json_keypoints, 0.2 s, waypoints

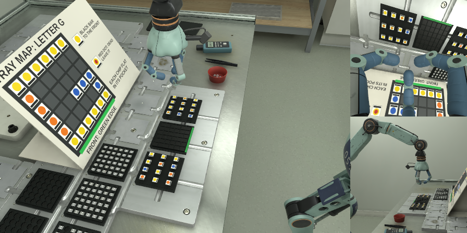R 538 -163 146, 0 0 -100, 52 85 0, 25, tips 0 -25 133, 16 9 133, -16 9 133. Base. Camera 508 445 606, 3 -71 -70, -100 1 -5
{"arm": {"points": [537.3, -162.5, 265.9, 525.8, -182.1, 145.9, 549.3, -143.6, 145.8], "thumb": [0.0, -24.7, 132.6], "index": [16.0, 9.2, 132.9], "middle": [-16.1, 9.2, 132.9]}, "base": [0.0, 0.0, 0.000]}

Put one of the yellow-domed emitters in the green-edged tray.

{"arm": {"points": [534.7, -184.5, 238.8, 526.4, -201.8, 118.9, 543.7, -167.9, 118.8], "thumb": [0.0, -19.7, 132.6], "index": [14.4, 8.0, 132.9], "middle": [-14.4, 8.0, 132.9]}}
